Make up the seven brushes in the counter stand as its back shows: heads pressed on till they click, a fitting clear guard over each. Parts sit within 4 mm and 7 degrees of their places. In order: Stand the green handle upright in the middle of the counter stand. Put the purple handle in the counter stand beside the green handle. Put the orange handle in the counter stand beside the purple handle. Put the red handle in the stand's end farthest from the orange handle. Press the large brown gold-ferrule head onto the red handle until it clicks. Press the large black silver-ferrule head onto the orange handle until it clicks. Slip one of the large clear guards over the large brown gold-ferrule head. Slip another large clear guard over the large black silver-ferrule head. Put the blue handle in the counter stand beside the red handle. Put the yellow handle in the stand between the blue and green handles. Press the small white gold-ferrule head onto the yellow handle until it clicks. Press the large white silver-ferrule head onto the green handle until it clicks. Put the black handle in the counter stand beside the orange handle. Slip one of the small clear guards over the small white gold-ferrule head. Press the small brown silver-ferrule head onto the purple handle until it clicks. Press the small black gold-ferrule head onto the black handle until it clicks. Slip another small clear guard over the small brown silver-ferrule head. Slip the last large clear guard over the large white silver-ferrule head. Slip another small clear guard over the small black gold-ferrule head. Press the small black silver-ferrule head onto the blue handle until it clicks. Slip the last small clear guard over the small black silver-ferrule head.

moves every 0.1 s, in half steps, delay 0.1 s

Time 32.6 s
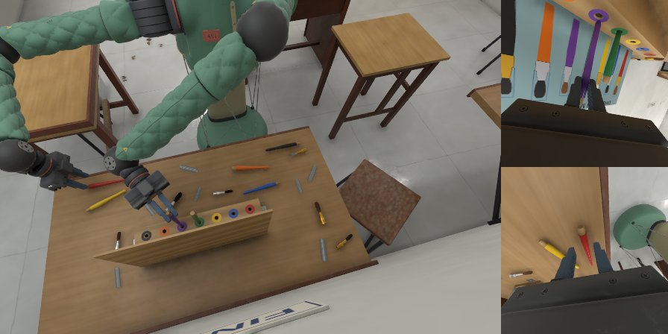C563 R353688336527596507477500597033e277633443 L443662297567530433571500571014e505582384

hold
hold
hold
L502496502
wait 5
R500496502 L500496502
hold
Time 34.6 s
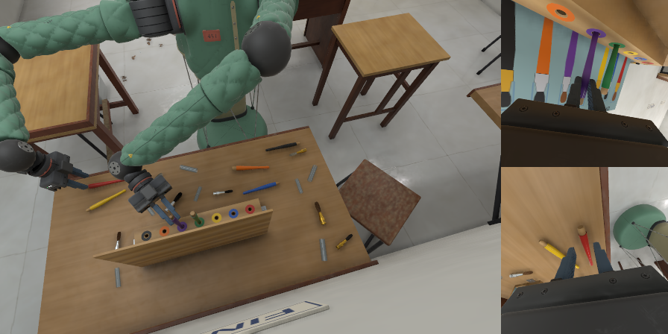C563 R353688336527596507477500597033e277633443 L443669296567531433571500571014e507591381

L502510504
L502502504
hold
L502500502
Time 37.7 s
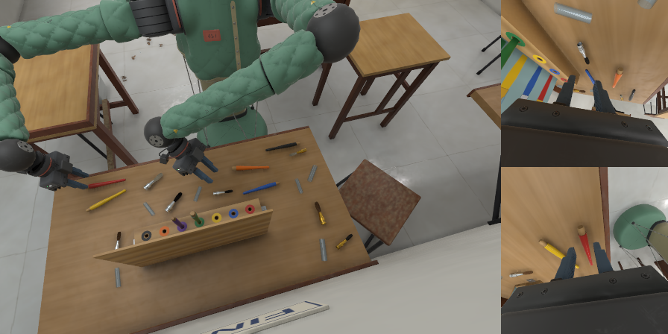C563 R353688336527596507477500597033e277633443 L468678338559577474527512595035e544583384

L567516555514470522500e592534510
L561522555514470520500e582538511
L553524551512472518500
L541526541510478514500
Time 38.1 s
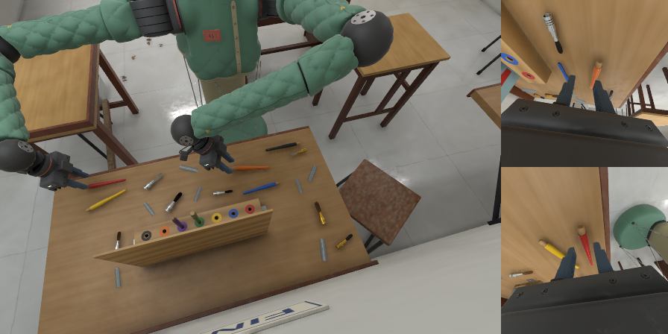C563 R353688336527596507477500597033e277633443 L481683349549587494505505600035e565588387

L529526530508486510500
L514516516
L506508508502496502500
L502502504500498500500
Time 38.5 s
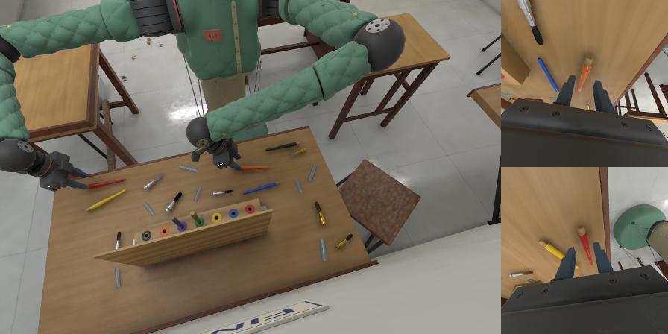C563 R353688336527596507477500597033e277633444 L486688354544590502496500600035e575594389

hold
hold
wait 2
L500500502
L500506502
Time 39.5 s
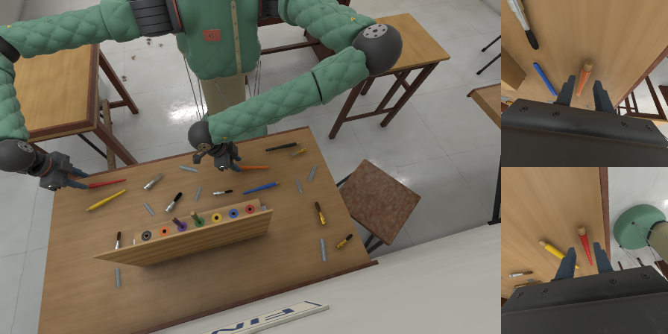C563 R353688336527596507477500597033e277633443 L486693354544590502495500600035e575597388

L500520502
L500508502
L502500502
hold
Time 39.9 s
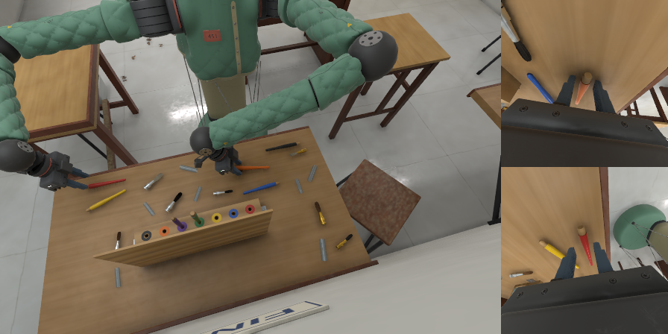C563 R353688336527596507477500597033e277633444 L486699354544590502495500600035e574600387

L502496502500500500465
hold
hold
hold
hold
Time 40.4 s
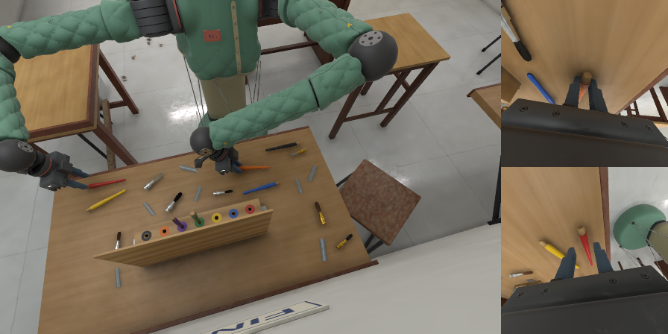C563 R353688336527596507477500597033e277633444 L486698354544590502495500600017e574600387

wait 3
L500496502
L500490502498500502500
L496478498494496502500
L490468492490492504500
L482462484482486506500
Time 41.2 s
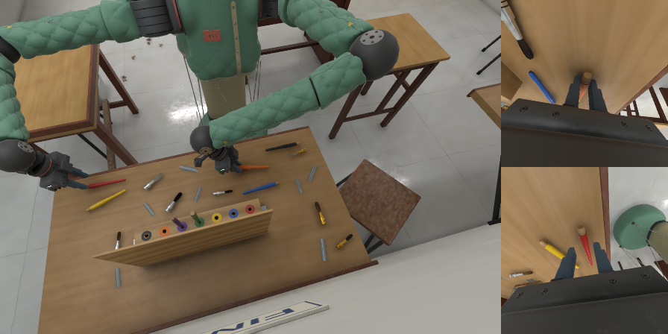C563 R353688336527596507477500597033e277633444 L486697354543590501494501600016e574599387

L476462476476480508500
L470464473472478510500
L467466471472478510500e482484496
L467464471472478510500e476486494
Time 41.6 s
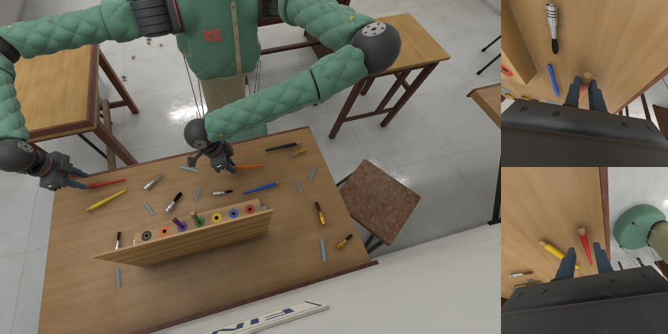C563 R353688336527596507477500597033e277633444 L480689349538592492480516597016e573595388

L465464471472476512500e478488494
L465466471472476514500
L465464469472476514500
L463464467472478512500
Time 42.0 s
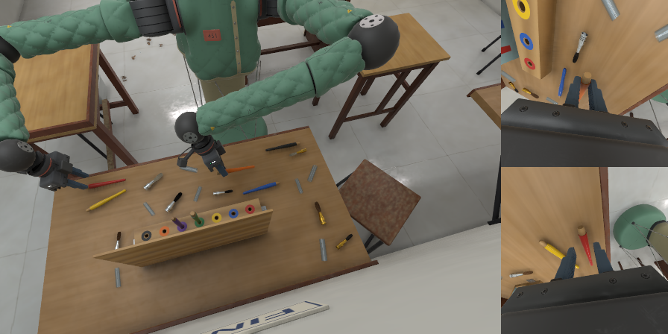C563 R353688336527596507477500597033e277633443 L473682342533592480462532587016e570591388

L461464467472478514500
L461466469472478514500
L463466467472476516500e468492493
L463466467472476516500e464494491
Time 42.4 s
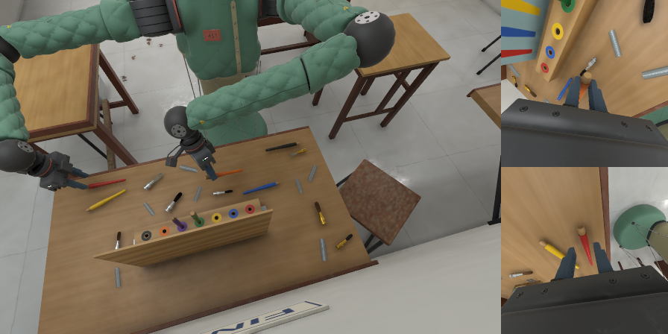C563 R353688336527596507477500597033e277633443 L463675333527589465442545568016e564588387

L463466467474478516500
L461468467474478516500
L461470465474478516500
L463472467474480516500
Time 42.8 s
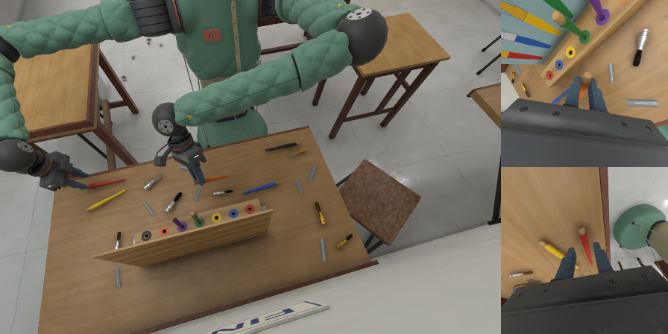C563 R353688336527596507477500597033e277633443 L456669327524585454428548551016e560587386

L463472467474480518500
L463472467472478520500e460506489
L465474467472478518500
L465476469474480518500
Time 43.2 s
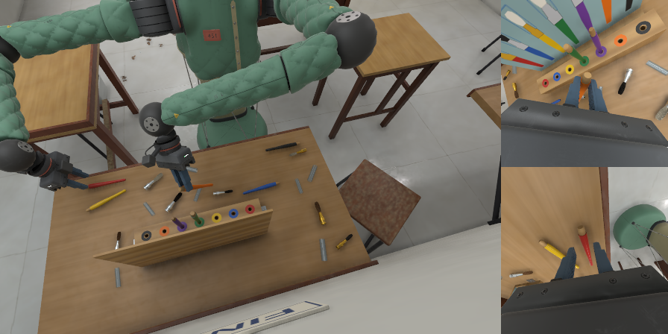C563 R353688336527596507477500597033e277633443 L447663318522578441414544526016e552587384

L465476467474480520500
L467478467474480520500
L469482467474482520500
L469484467474482520500e456522487
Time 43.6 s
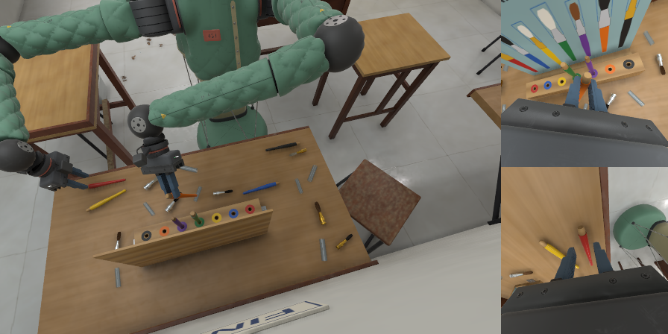C563 R353688336527596507477500597033e277633443 L440659311521570432407535508016e547589382

L471484468472482522500e458520489
L471486468472482522500
L477490468474482522500
L477494466474482522500
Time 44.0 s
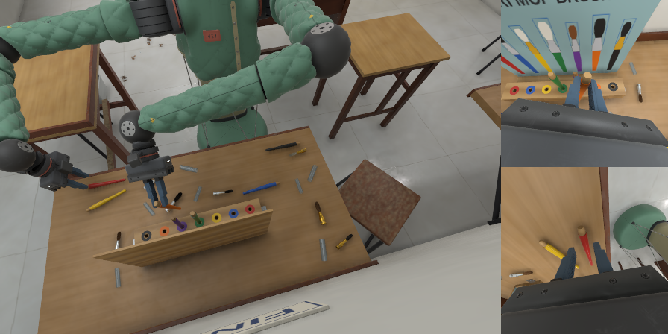C563 R353688336527596507477500597033e277633443 L433657302521558421402518487016e539593380

L477498464476484520500
L483502466482490514500e462532489
L492506474488494510500e472524492
L498502484
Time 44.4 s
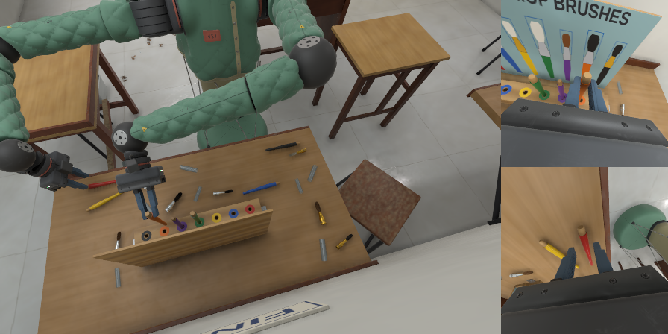C563 R353688336527596507477500597033e277633443 L429657295522548415403502476016e534598378

L500500494
hold
hold
hold
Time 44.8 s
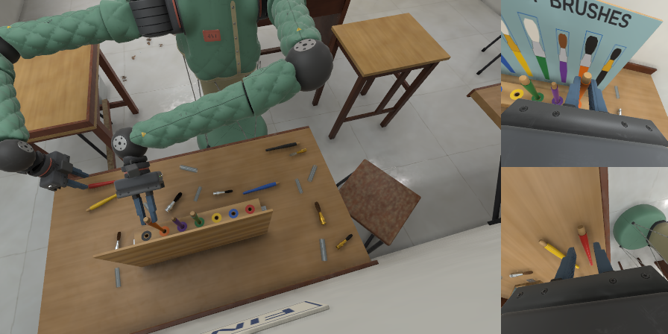C563 R353688336527596507477500597033e277633443 L428658293522548415403500475016e533599378

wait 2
R502500502 L502500502
R502506502 L502508502
R500522502 L502522502
R500536502 L502534504
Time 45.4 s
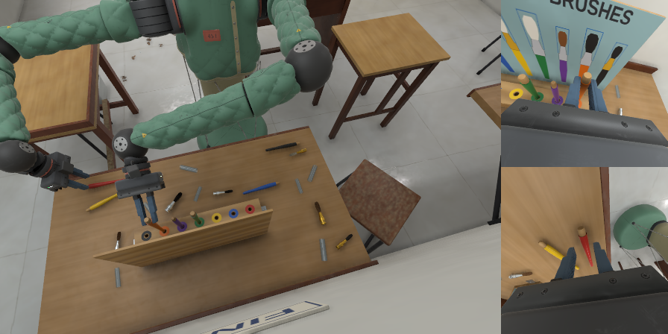C563 R353691336527596507477500597033e277633443 L429661293522548415403500475016e533601377

R500540504 L502542504e482534492
R502532504 L502540502e480532492
R502518502 L502526502e482524494
R502508502 L502512504e488518496
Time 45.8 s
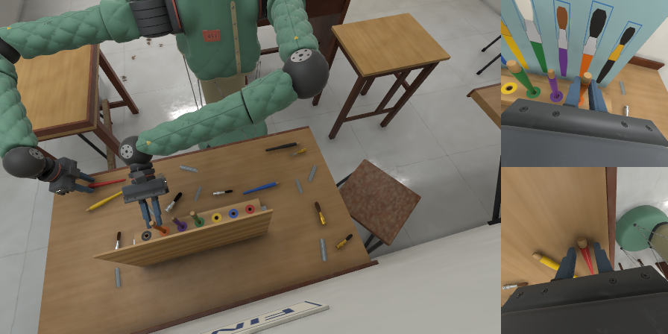C563 R353698336527596507477500597033e277633443 L429669293522548415403500475016e532604377

L502502504
hold
hold
R500496502498498500467
hold
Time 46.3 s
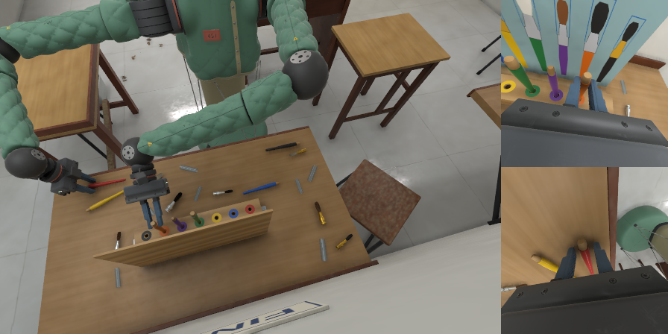C563 R353699336527596507476500597033e277633443 L429670293522547415403500475016e532605376

R502496502500500500500
R502496502
hold
hold
